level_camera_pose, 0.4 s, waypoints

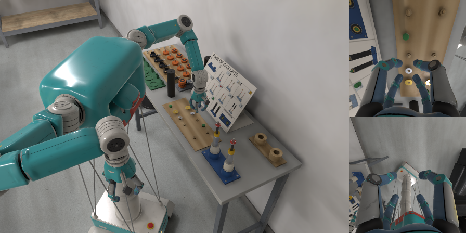R -150 683 451, 0 100 0, -92 0 39, 62, tips 0 -38 123, 38 0 123, 0 38 123, -38 0 123. L 125 1029 1191, 1 100 0, -33 0 -94, 35, tips 0 24 123, 24 0 124, 0 -24 124, -24 0 123. Base. Camera 1120, -1 67 74, 100 1 0
R463671363500600500408500539062t500500500i500500500m500500500r500500500 L531757548501600500467500406035t500500500i500500500m500500500r500500500 B500500500

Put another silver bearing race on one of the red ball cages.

Rm500501500 L524769560500600500467501406035r501500501
